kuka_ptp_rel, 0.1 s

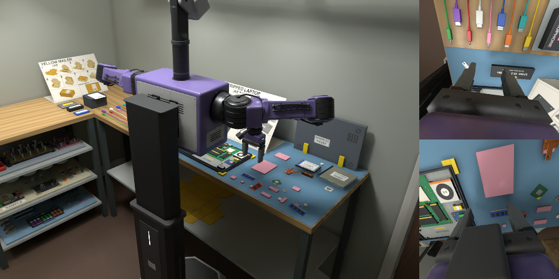R joints 95 52 61 132 -82 -82 109, 345 -158 74, 0 0 -100, -8 -100 0, 77. L joints 89 91 74 125 -73 -91 -39, 375 372 101, 0 0 -100, 98 -19 0, 58. Torso joints 841. Base. Camera -841 -836 840, 70 55 -45, 62 -78 1

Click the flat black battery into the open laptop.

R: PTP_REL {A1 0.85, A2 6.60, A3 -0.84, A4 0.76, A5 -0.08, A6 -0.95, A7 -5.39}
L: PTP_REL {A1 -0.37, A2 -2.05, A3 -0.12, A4 -1.40, A5 -0.30, A6 0.83, A7 -8.26}
